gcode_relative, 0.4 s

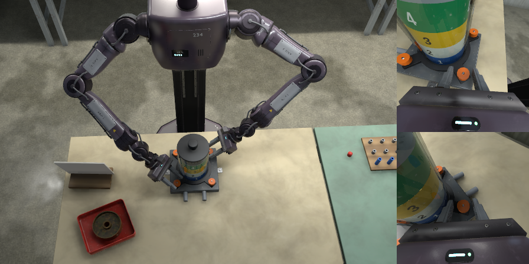R 476 -72 54, 38 67 -64, 87 -50 0, 44. L 330 80 54, 13 -75 -64, -98 -18 0, 44. Base. Camera 1251 -10 1643, -54 2 -84, 4 100 0

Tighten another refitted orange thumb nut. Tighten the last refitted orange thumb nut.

T1 G91 G1 X-45.5 Y-41.1 Z45.0 A-0.1 B0.1 C1.8 S43.9
T2 G91 G1 X-9.0 Y45.4 Z45.5 A0.1 B0.0 C2.6 S43.7
